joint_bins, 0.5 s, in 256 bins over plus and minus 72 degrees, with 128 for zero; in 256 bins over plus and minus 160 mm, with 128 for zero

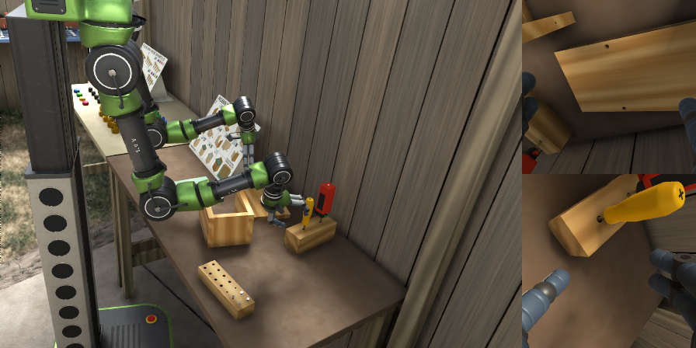R joints 4 8 104 13 -111 -3, 598 -198 1019, 65 21 -73, 75 -9 65, 69, tips 0 -44 146, 12 43 146, -12 42 146. L joints -6 9 106 -23 -98 -105, 546 175 1011, 10 -30 -95, 32 91 -26, 125, tips 0 72 145, 12 -70 147, -12 -70 147. Torso joints 758. Base. Camera 137 -1235 1781, 27 83 -48, 96 -25 11

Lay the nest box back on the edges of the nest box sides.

119 129 129 111 128 81 140 128 128 128 128 128 128 128 128 128 131 146 82 121 134 151 253 128 128 128 128 128 128 128 128 128 128 128 128 128
